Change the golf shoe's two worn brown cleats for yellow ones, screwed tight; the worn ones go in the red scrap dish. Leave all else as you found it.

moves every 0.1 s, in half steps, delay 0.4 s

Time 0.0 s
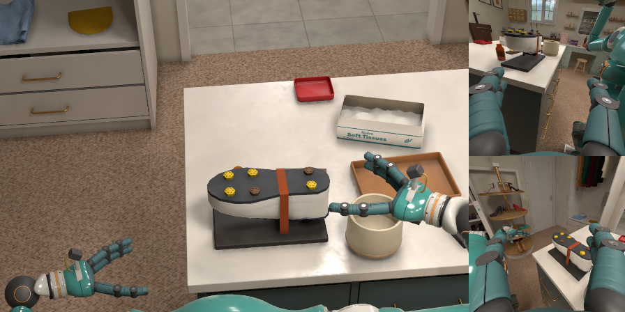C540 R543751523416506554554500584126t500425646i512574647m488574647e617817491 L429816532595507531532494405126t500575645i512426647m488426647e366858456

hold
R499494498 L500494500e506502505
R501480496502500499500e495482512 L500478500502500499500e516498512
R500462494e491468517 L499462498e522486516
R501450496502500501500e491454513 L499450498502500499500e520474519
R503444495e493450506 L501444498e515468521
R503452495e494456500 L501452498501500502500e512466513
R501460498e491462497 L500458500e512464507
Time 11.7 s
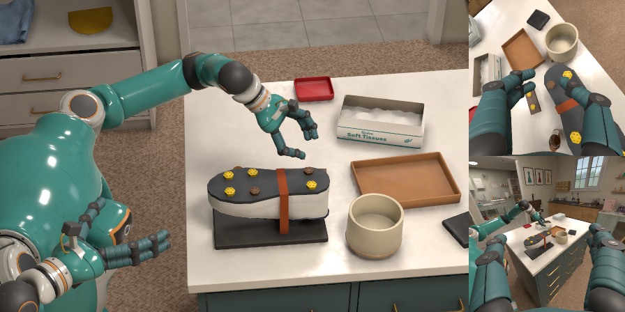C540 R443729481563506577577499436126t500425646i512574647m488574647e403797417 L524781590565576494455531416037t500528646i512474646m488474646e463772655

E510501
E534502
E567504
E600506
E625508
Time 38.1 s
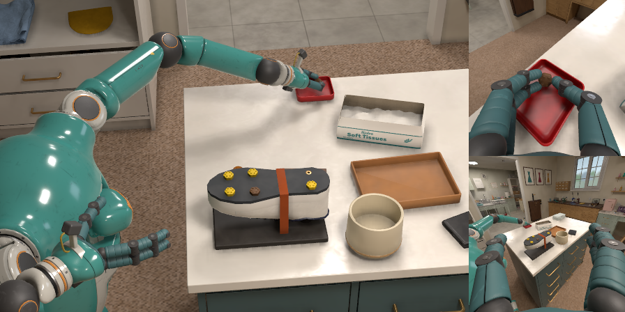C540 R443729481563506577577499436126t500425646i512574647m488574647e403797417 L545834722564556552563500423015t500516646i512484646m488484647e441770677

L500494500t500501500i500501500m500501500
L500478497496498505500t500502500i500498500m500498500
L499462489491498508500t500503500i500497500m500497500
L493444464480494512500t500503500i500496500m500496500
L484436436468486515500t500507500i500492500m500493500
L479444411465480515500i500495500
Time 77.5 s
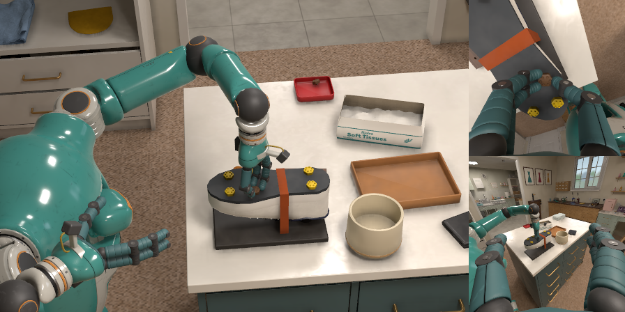C540 R443729481563506577577499436126t500425646i512574647m488574647e403797417 L495801577500600500462500408014t500516646i512485647m488484646e468755645

L502498501500384500500
L502498501500384500500
L502498501500382500500
L502498501500384500500e494482501
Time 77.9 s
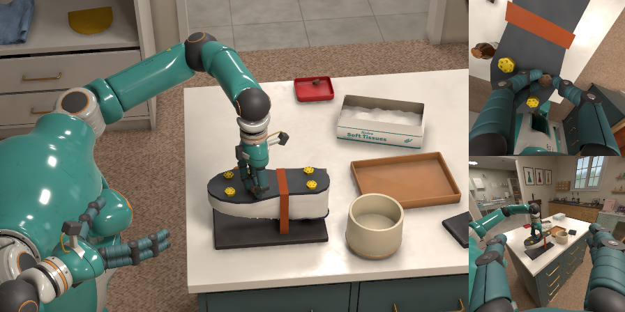C540 R443729481563506577577499436126t500425646i512574647m488574647e403797417 L496801577500600500547500412014t500516646i512485647m488484646e468753645

L502498501500384500500
L500498500500382500500
L499498502500382500500
L499498502500382500500
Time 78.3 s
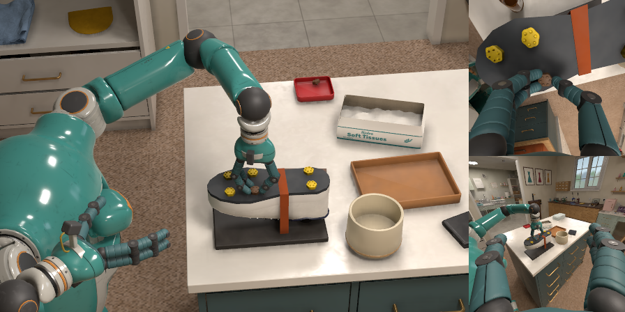C540 R443729481563506577577499436126t500425646i512574647m488574647e403797417 L496801577500600500598500480014t500516646i512485647m488484646e467751645

L500498500500384500500
L498498499500384500500
L498498499500392500500e494482501
L500498500500432500500
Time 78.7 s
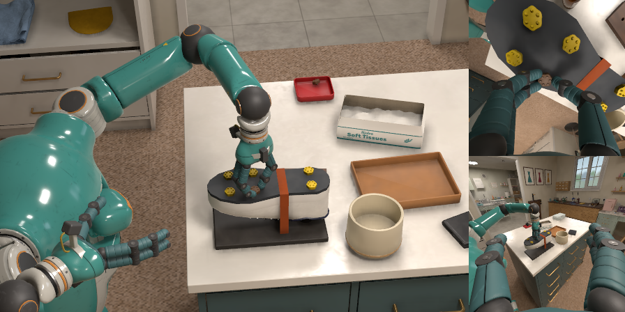C540 R443729481563507577577499436126t500425646i512574647m488574647e403797417 L496801578500600500578500563014t500516646i512485647m488484646e466748646

L501498498500474500500
hold
hold
L501498498498506499500t500492497i500507498m500506498
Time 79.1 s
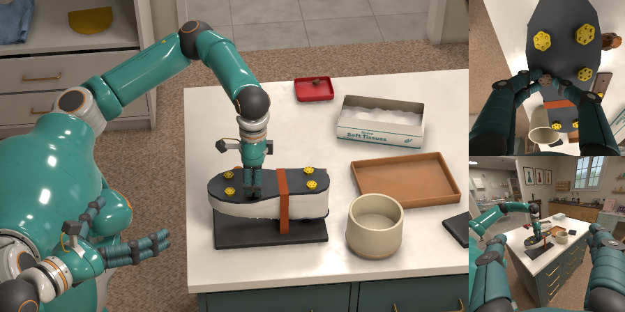C540 R443729481563507577577499436126t500425646i512574647m488574647e403797417 L495801578500600500509500600014t500516646i512485647m488484646e465745646

L501498498498512499500t500497499i500502499m500502499
L501498498500530500500t500501500i500499500m500499500
L503498500500552500500t500502500i500498500m500498500
L503500500500580500500t500503500i500497500m500496500
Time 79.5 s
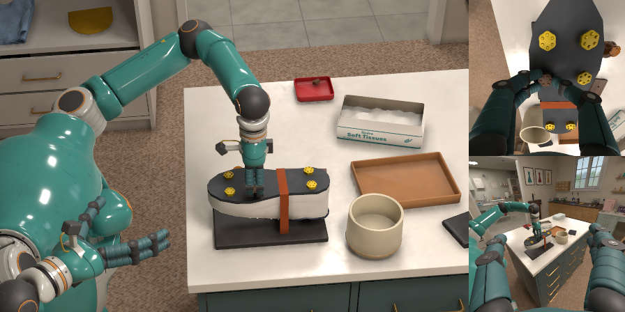C540 R443729481563506577577499436126t500425646i512574647m488574647e403797417 L495801578500600500504500600014t500516646i512485647m488484646e465744646

L503502500501602498500t500504500i500496500m500495500
L501502498501610498500m500498500
L500502500500612500500
L500502500500612500500t500501499m500500501e502508497
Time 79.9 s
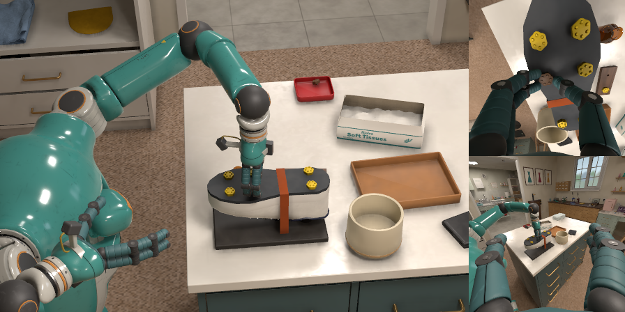C540 R443729481563506577577499436126t500425646i512574647m488574647e403797417 L496801577500600500533500595018t500518646i512483647m488483646e465745646

L500500497500614500500m500499500
L500500497500612500500
L498504499501612498500
L498502499501612498500
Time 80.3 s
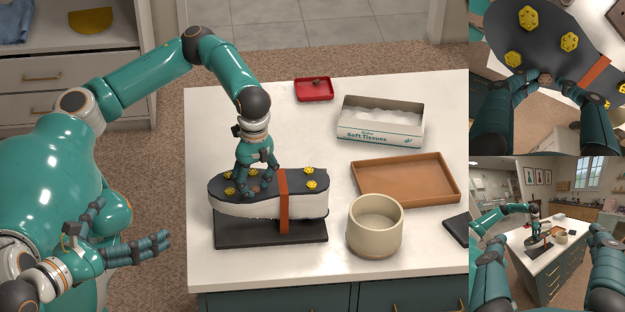C540 R443729481563506577577499436126t500425646i512574647m488574647e403797417 L496801577500600500592500540025t500522646i512480647m488480646e466748646

L498500499500606500500
L500500500500566500500
L500500500500524500500
hold
